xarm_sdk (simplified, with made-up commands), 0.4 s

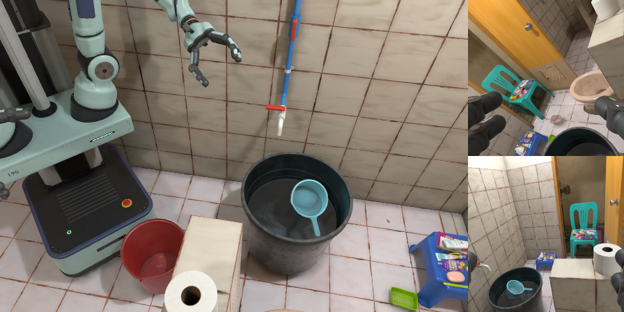R 559 -104 1109, 50 85 -19, 82 -53 -21, 152, tips 0 -92 177, 15 90 178, -15 90 178. L 414 509 996, 95 -2 -32, -21 -79 -57, 105, tips 0 68 177, 15 -60 178, -15 -60 178. Camera 1227 -21 1644, -54 40 -74, 58 82 1
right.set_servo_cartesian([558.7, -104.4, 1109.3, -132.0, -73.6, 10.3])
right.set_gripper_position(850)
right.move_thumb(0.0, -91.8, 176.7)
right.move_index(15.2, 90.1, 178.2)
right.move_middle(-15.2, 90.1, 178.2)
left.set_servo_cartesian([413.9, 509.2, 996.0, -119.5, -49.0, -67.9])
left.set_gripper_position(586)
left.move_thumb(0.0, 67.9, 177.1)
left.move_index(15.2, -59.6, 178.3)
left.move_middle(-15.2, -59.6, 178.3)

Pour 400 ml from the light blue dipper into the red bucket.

right.set_servo_cartesian([558.8, -104.3, 1109.2, -132.0, -73.6, 10.4])
left.set_servo_cartesian([509.8, 519.1, 955.6, -118.0, -37.2, -73.0])
left.set_gripper_position(444)
left.move_thumb(0.0, 54.0, 177.1)
left.move_index(15.2, -48.0, 178.3)
left.move_middle(-15.2, -48.0, 178.3)
